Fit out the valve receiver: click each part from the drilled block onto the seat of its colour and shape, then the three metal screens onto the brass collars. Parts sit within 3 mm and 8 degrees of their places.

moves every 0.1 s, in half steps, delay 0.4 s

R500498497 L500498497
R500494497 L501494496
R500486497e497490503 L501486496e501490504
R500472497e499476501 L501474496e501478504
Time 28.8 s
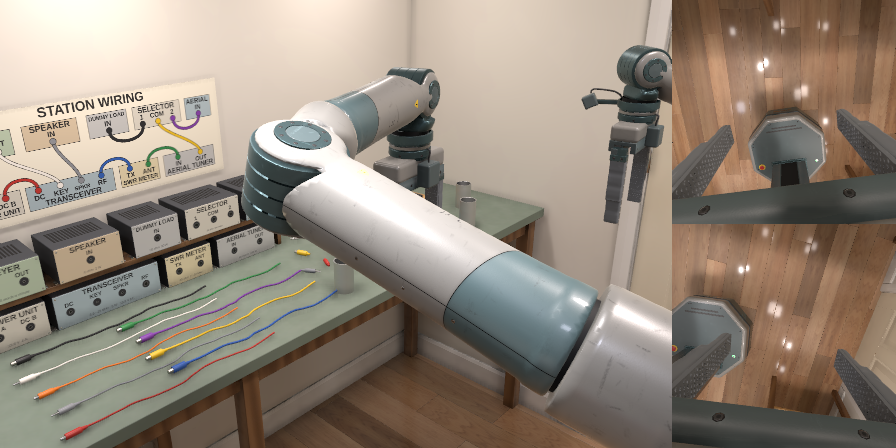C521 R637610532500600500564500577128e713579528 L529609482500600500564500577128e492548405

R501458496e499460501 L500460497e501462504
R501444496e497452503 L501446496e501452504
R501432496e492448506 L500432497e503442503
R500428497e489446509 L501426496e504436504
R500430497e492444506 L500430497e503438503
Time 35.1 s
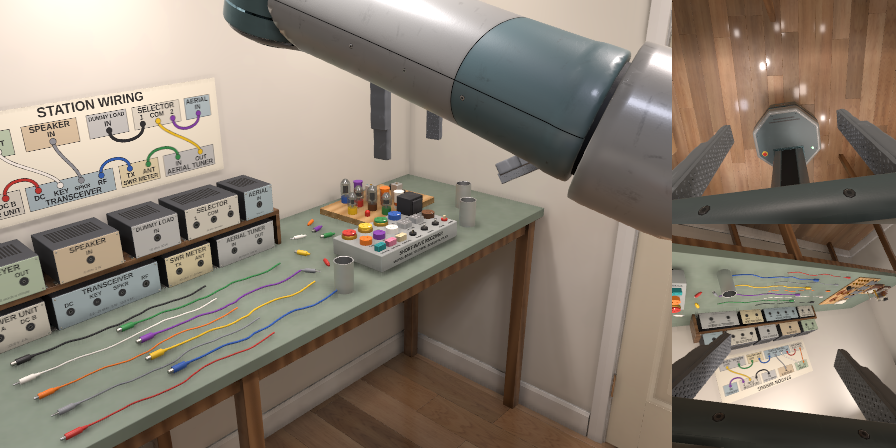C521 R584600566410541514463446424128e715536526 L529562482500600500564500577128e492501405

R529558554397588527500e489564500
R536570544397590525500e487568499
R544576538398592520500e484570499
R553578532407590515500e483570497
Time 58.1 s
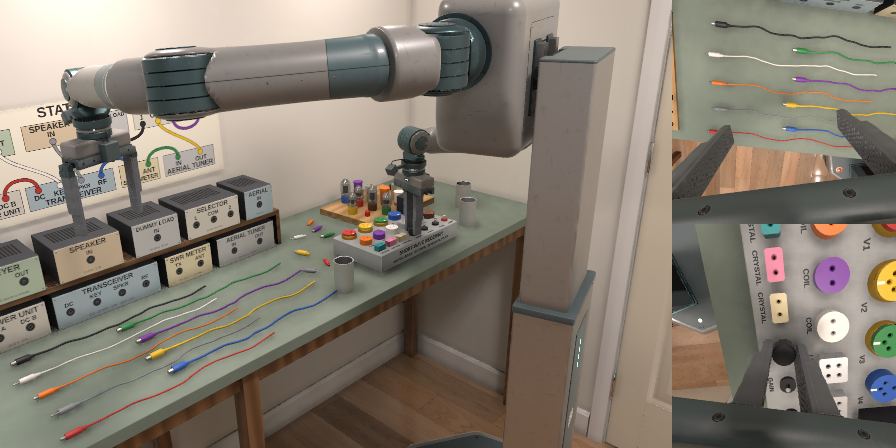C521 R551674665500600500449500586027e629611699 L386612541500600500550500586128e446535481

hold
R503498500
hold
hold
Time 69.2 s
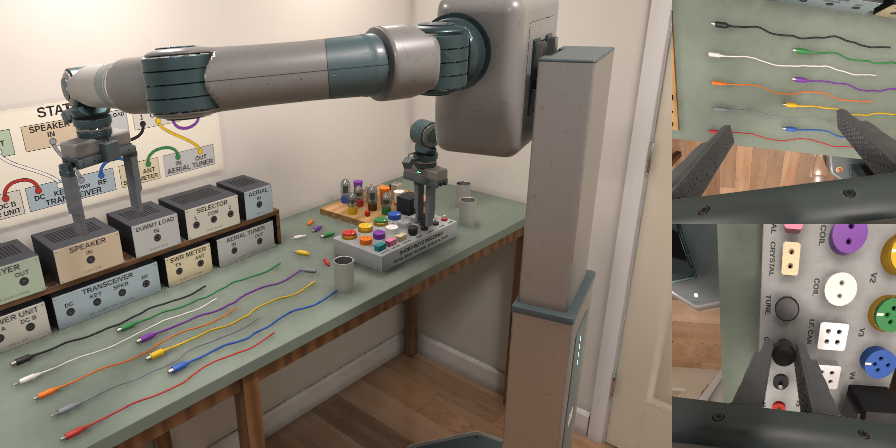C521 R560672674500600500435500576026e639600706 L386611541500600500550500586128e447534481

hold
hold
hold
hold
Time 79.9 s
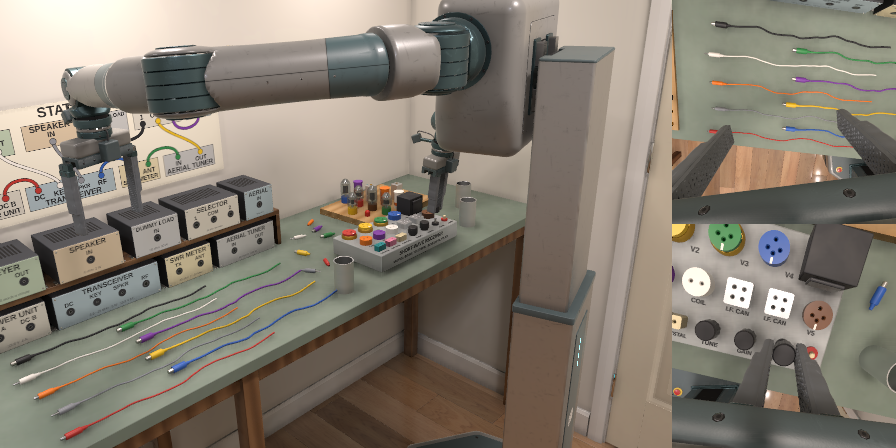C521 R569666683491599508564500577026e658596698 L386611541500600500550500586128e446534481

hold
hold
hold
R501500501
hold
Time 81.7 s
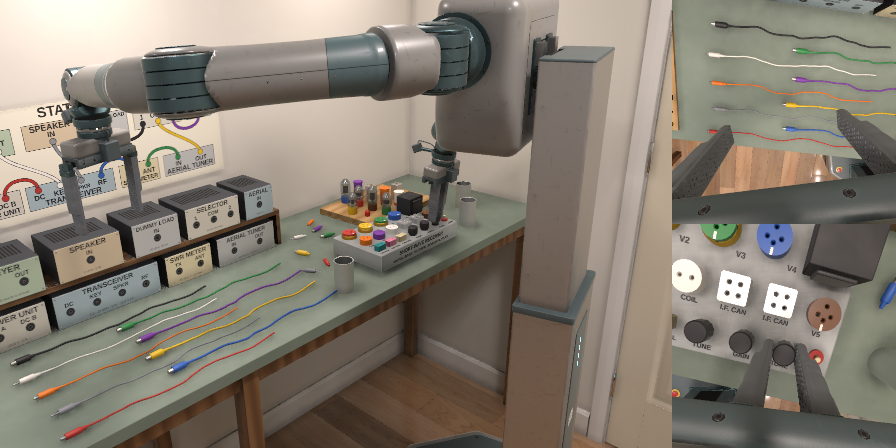C521 R569673683491599508564500577026e658598696 L386611541500600500550500586128e446534481

hold
R501526501
hold
hold
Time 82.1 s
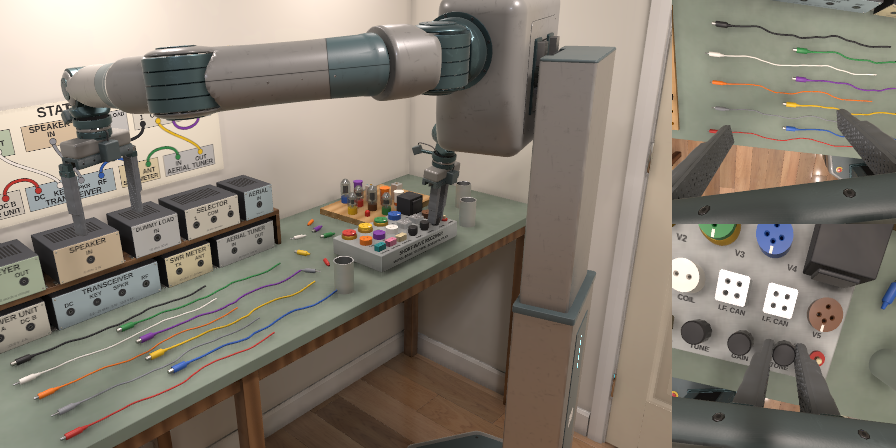C521 R569673683491599508563499577026e658598695 L386611540500600500550500586128e446534481

R503510500
R503498500
R503494500
hold
hold
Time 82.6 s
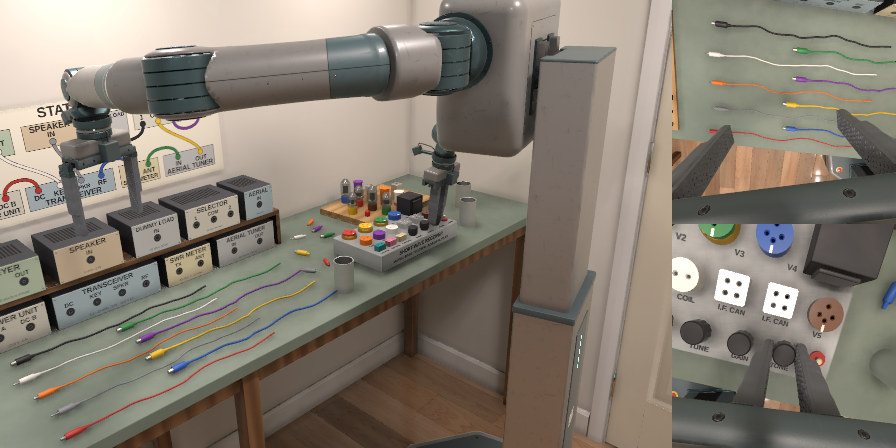C521 R569673683491599508564499577026e658598695 L386612540500600500550500586128e446534482

hold
hold
hold
R503498500
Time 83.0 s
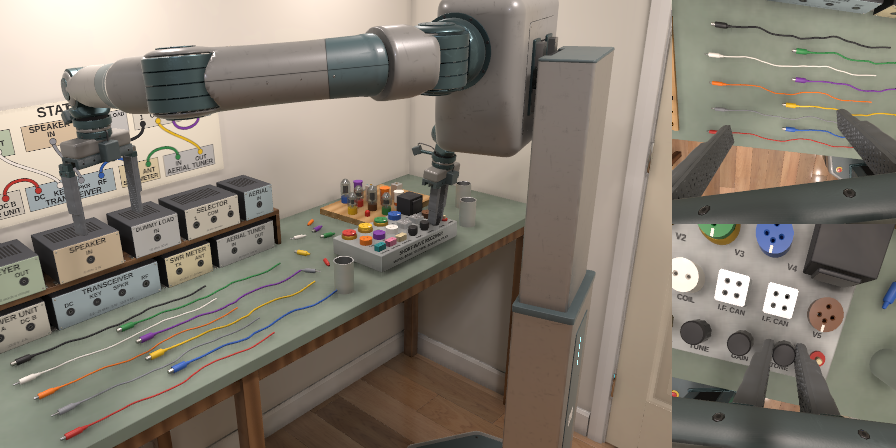C521 R569673683491599508564500577026e659598695 L386612541500600500550500586128e446534481

hold
hold
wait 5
R503498500500500500510
R503498500500500500509
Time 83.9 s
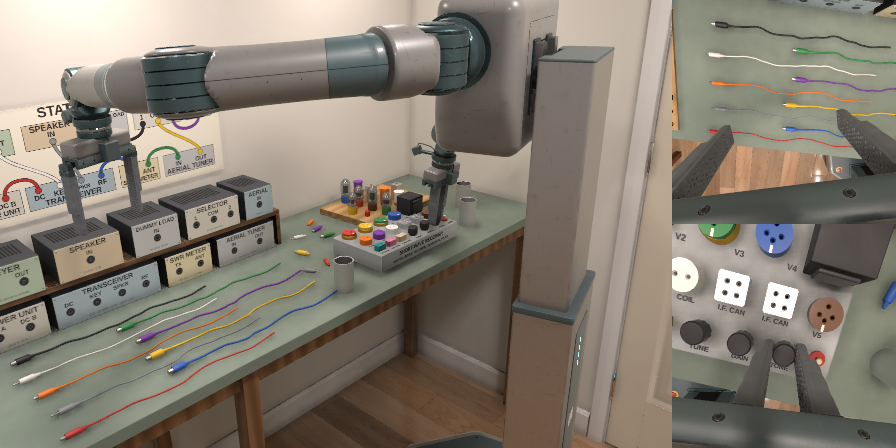C521 R569673683491599508564499577026e659598695 L386611541500600500550500586128e446534481

hold
R500488500
R499468501499500501500
R490446510499498501500
R478428523499494499500
R455424540499486496500
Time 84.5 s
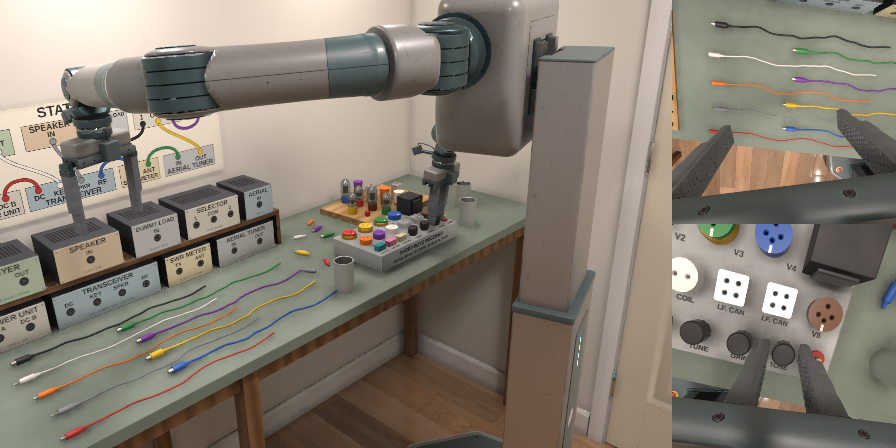C521 R570673684491599508564499577035e658598695 L386611541500600500550500586128e446534481

R432430560499480496500
R414446575499474493500
R403462587499470493497
R397478590497466492500
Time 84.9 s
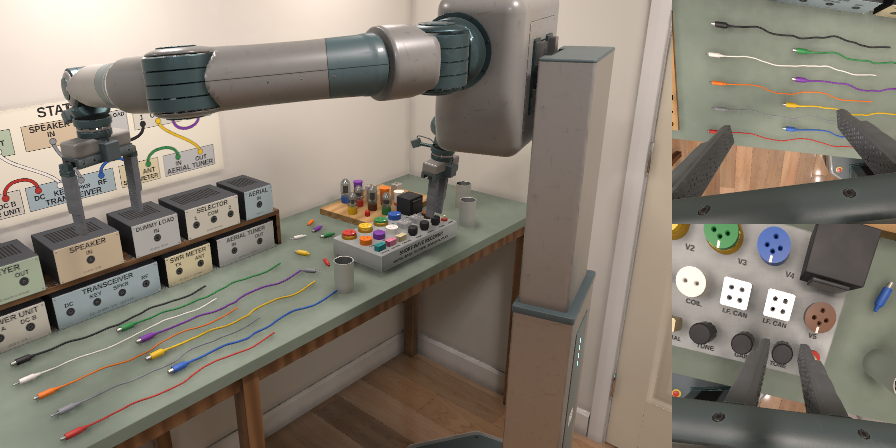C521 R568667685491599507563500578035e657596698 L386611541500600500550500586128e446534481

R394490593496462493500
R396502591496462493500
R396510591496462493497
R396520591497466494500
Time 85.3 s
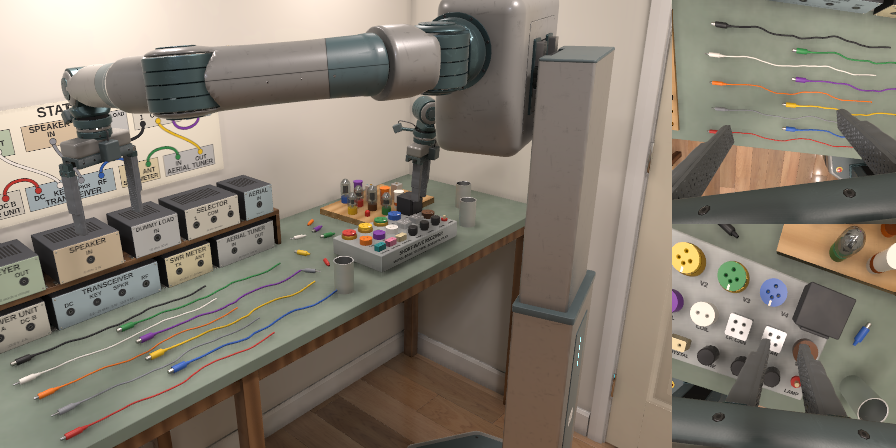C521 R554657697494600505551498586032e640596708 L386612541500600500550500586128e446534481

R397530590499468496500
R407548580497474497500
R427564565499480499500
R451572544500486500500
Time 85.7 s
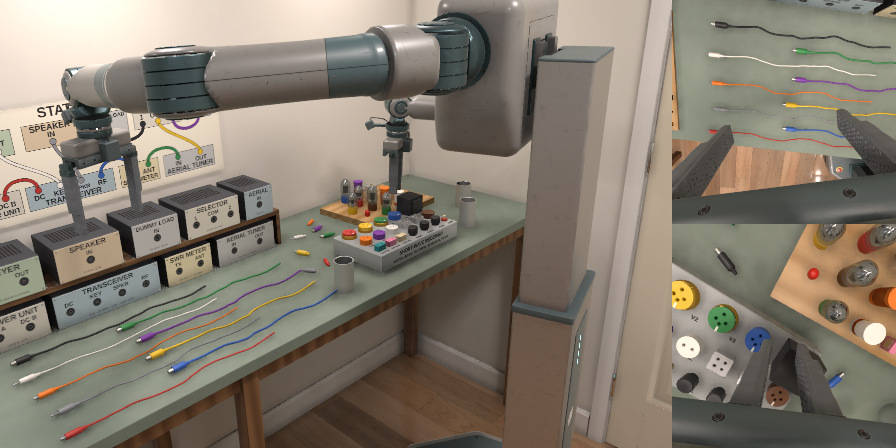C521 R538658711498600502532499595029e622598712 L386611541500600500550500586128e447534481

R475570526
R492554511
R500534503
hold
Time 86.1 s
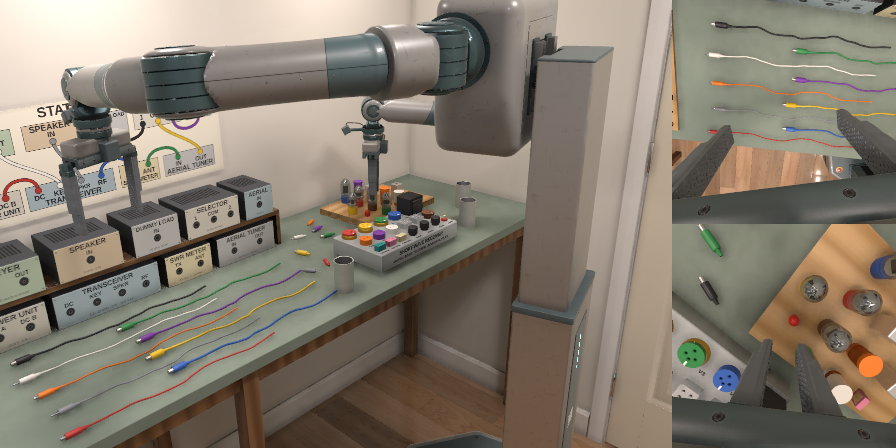C521 R523665724500600499519501598029e607600712 L386612541500600500550500586128e447534481

hold
hold
hold
R503502500
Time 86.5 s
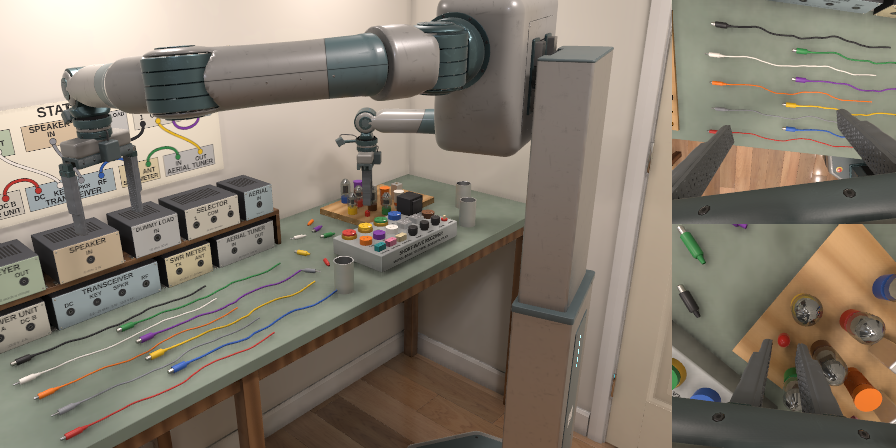C521 R521673726500600499516501599029e605602711 L386611541500600500550500586128e447534481

R503518500
R500536500
R500550500
R500550500
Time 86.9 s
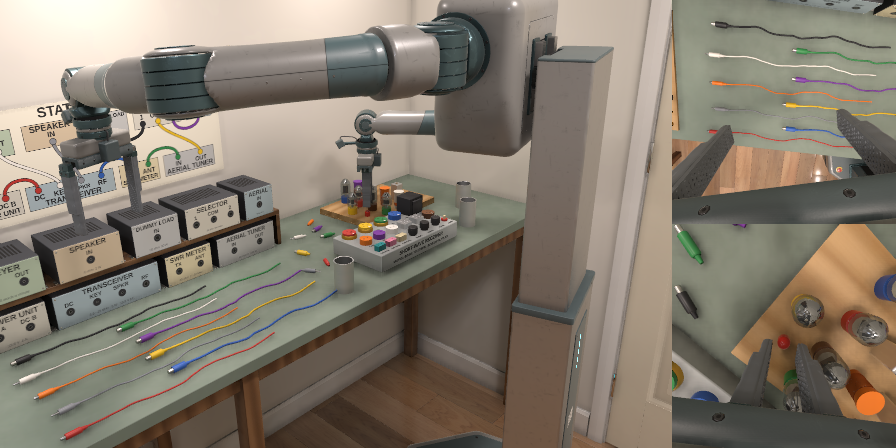C521 R521674726500600500516500599029e605602710 L386612541500600500550500586128e447534481

R503536500
R501520499
hold
hold
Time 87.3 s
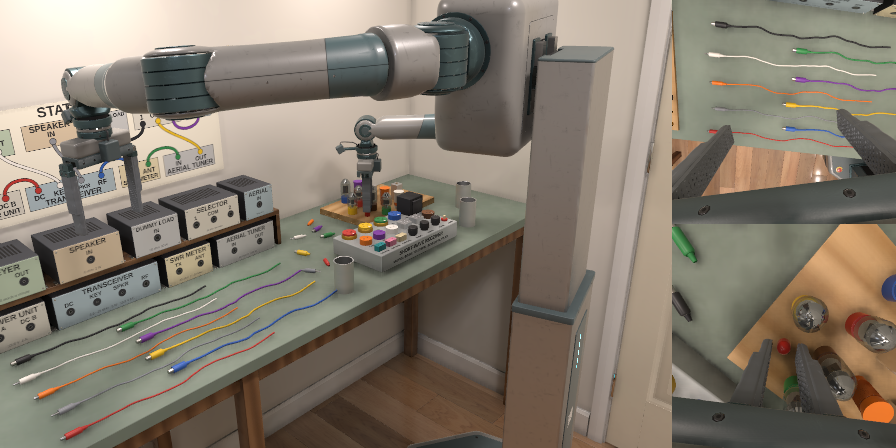C521 R521681726500600500517500599029e604604709 L386611541500600500550500586128e447534481

hold
R503498500
R503498500500500500471
hold
